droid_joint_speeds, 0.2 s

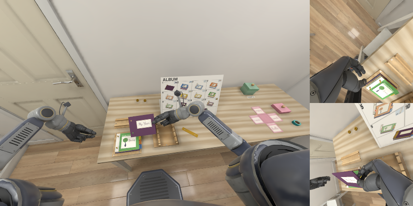R joints 70 43 -93 108 77 -66 84, 395 -43 155, -25 93 -26, 61 -5 -79, 0, tips 15 41 124, 24 54 125, 6 54 125, -10 43 56, -22 42 51. L joints 79 71 -98 83 96 -85 86, 394 314 99, -16 -86 -48, -2 -49 87, 12, tips 15 -33 124, 23 -61 125, 6 -60 125, -10 -40 66, -21 -39 60. Torso joints 619. Base. Camera 109 -9 675, 63 -8 -77, -13 -99 0

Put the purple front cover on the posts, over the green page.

[-0.51, 0.08, 0.06, -0.21, 0.13, -0.13, 0.64, 1.00, 0.000, 0.000, 0.000, 0.000, 0.000, 0.000, 0.000, 0.000, 0.000, 0.000, 0.000, 0.000, 0.000, 0.000, 0.000, 0.00, 0.00, 0.00, 0.00, 0.00, 0.00, 0.00, 0.87, 0.000, 0.000, 0.000, 0.000, 0.000, 0.000, 0.000, 0.000, 0.000, 0.000, 0.000, 0.000, 0.000, 0.000, 0.000, 0.000, 0.000, 0.000, 0.00]
